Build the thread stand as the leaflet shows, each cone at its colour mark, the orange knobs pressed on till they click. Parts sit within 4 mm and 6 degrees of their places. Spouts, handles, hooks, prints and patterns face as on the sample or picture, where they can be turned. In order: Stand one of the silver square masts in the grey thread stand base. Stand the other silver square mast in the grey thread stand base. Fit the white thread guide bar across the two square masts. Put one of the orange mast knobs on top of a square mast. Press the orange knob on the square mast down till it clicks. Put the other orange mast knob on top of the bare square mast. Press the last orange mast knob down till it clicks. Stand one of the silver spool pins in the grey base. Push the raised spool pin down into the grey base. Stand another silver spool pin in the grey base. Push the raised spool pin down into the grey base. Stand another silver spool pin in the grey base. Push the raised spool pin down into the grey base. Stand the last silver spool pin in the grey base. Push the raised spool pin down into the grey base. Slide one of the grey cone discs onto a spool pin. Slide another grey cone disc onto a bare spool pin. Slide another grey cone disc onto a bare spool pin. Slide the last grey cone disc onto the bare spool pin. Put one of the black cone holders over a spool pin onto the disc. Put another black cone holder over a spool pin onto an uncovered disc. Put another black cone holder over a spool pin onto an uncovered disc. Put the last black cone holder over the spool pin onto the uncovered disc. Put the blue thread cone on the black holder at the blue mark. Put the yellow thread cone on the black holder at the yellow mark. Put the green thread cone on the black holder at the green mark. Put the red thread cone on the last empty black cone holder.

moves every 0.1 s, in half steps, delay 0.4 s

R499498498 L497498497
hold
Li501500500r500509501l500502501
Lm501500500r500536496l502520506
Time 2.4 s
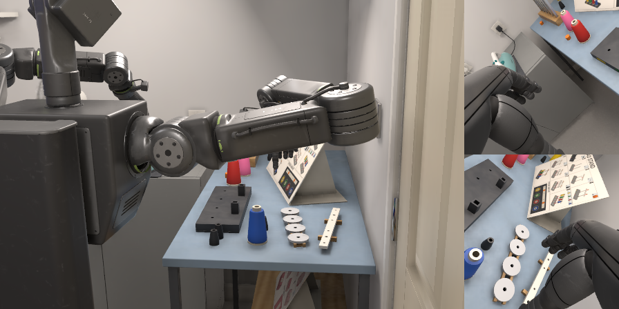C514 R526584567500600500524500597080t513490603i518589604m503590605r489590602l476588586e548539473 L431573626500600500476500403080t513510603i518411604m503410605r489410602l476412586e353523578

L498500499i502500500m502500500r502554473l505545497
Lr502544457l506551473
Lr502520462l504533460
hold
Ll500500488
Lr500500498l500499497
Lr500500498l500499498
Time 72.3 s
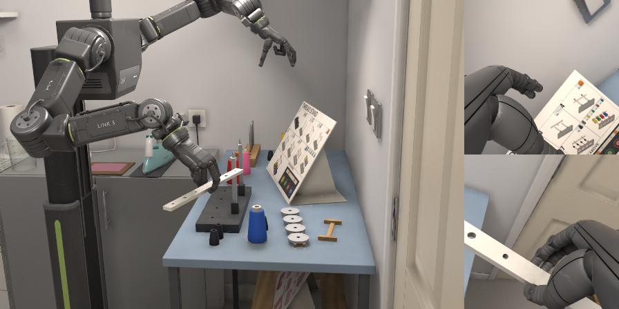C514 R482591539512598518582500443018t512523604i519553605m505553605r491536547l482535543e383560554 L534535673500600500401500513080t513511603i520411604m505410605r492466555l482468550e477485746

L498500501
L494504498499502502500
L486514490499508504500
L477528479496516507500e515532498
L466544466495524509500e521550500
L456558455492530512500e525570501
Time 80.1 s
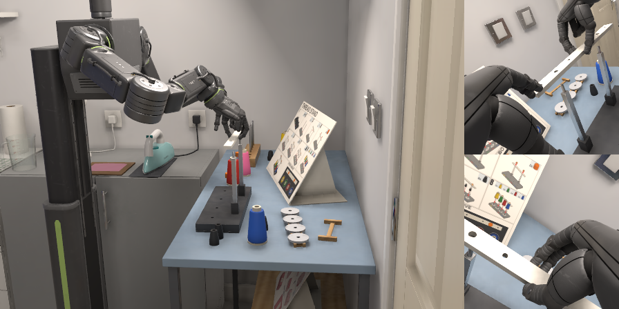C514 R500584639504598518599499485018t513522604i520553606m505553605r491536547l482535543e447544564 L492585684499588453428532562080t513511603i520411604m505410605r492466555l482468550e423577765

R500504500e504494501
R500508500e505490497
R502514499502498501500e503488497
R502520499502496501500e501490496
R502520499
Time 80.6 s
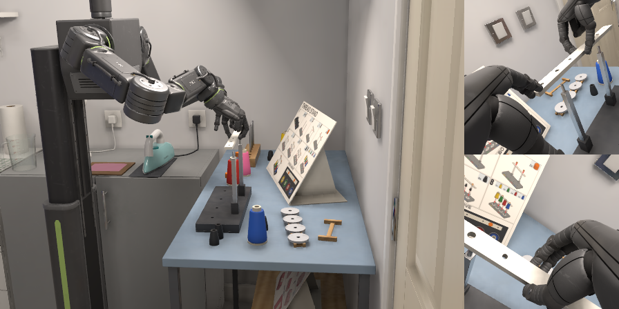C514 R500584639503598518599499486018t513522604i520552605m505552605r491536547l482535543e447544564 L492585684499588453428532562080t513511603i520411604m505410605r492466555l482468550e423577765

R501516498502496501500
R501510498
hold
hold
hold
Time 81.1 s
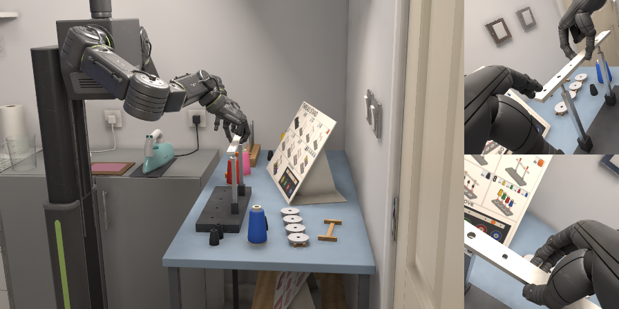C514 R501588639503598519599500488018t513522604i520552605m505552605r491536547l482535543e447542563 L492585684499588453428532562080t513511603i520411604m505410605r492466555l482468550e423577765

hold
R498498499498502501500
Re512486503
R498498501497504503500
R498498501497504503500e515478504
hold
R498498499
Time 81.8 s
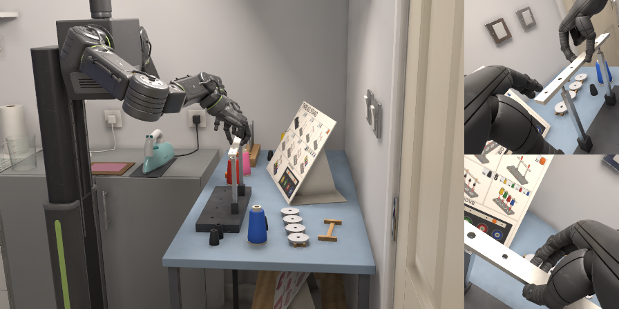C514 R501589639502598518599500488018t513522604i520552605m505552605r491536547l482535543e447542563 L492585684499588453428532562080t513511603i520411604m505410605r492466555l482468550e423577765

hold
hold
hold
R499500498501502502500e506486500
R499504498e508482500
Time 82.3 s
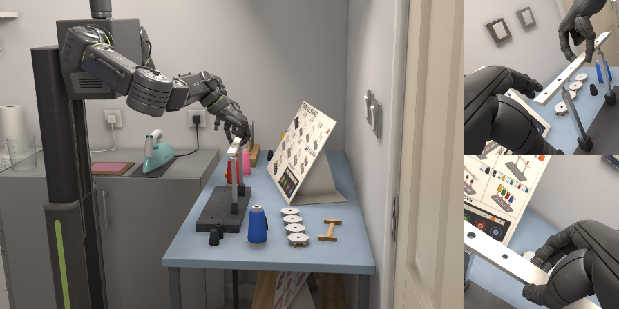C514 R501589639501599517599502486018t513522604i520552605m505552605r491536547l482535543e449539564 L492585684499588453428532562080t513511603i520411604m505410605r492466555l482468550e423577765

R499508498e508482500
R498510499500500500500
R498510499
hold
hold
Rt502511497i499495499
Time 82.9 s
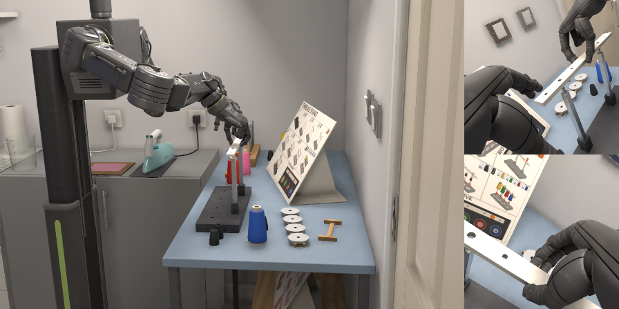C514 R501590639500598518599503485018t513522604i520552605m505552605r491536547l482535543e450537564 L492585684499588453428532562080t513511603i520411604m505410605r492466555l482468550e423577765

hold
hold
R498502501t502516496i499492498m500493497
R498506501t502518495i499491497m499492497
R498512501t502519494i499490497m499491496
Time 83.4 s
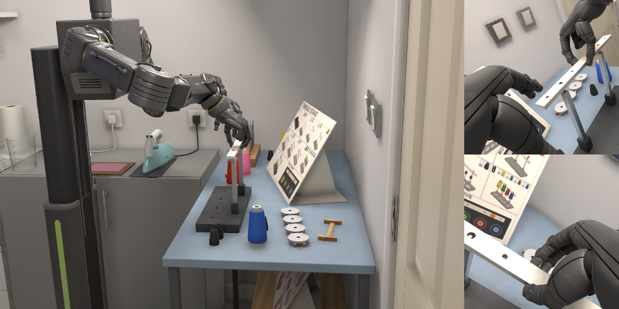C514 R501591639500598518599503485018t513522604i520552605m505553605r491536547l482535543e450537564 L492585684499588453428532562080t513511603i520411604m505410605r492466555l482468550e423577765

R498514499m499490496
R498514499
R498512499
hold
hold
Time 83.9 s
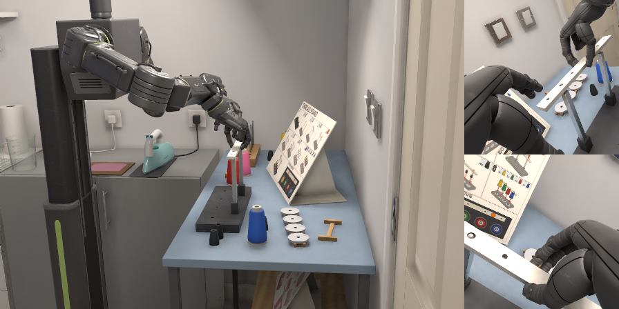C514 R501593639500598518599503485017t513523604i520552606m505552605r491536547l482535543e450538564 L492585684499588453428532562080t513511603i520411604m505410605r492466555l482468550e423577765

R498502499
hold
hold
R498500499t501510497i499495498m500495498
R498498499t500501500i500501500m500500501
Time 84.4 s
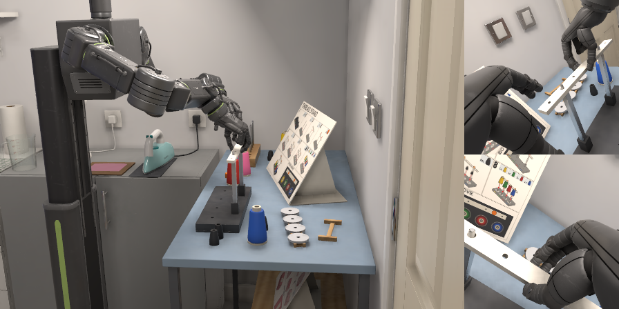C514 R501594639500598518599503485017t513523604i520552606m505552605r491536547l482535543e450539564 L492585684499588453428532562080t513511603i520411604m505410605r492466555l482468550e423577765

Rt500499500m500501500
Rt500499500i500502500m500502500
Rt500499500i500502500m500502499
Rt500498500i500503500m500503500
Rt500492500i500510500m500509500r500500501l500499501
Rt500493500m500509500r500498505l500498504
Rt500496500r500499504l500499503
hold
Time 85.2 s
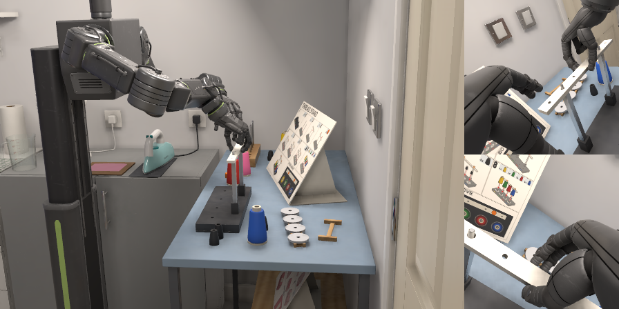C514 R501594639500598518599503485023t513520605i520555606m505555605r491536547l482535543e450539564 L492585684499588453428532562080t513511603i520411604m505410605r492466555l482468550e423577765

Rt500501500r500500502l500500501
R498494501l500500501
R498484501l500500501
R498464501t500499500i500501500m500502500r500500502l500500501
R498440501l500500501e510456492
R498420501502498501500r500500502l500500501e517426492
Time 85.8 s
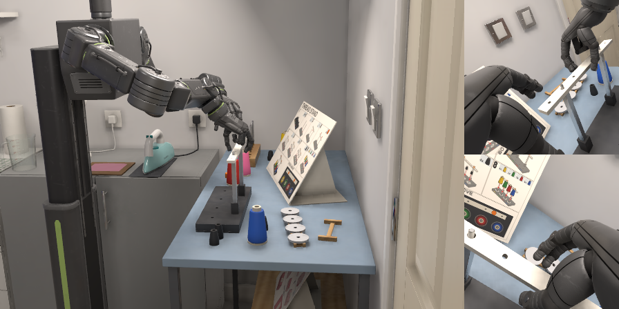C514 R501594639500598518599503485037t513514605i520564606m505564605r492534552l482534547e450539564 L492585684499588453428532562080t513511603i520411604m505410605r492466555l482468550e423577765

R498408499t500499500l501500501e519402493
R496416499e514410495
R496432499500500500500l501500501e510426501
R496456501e507452504
hold
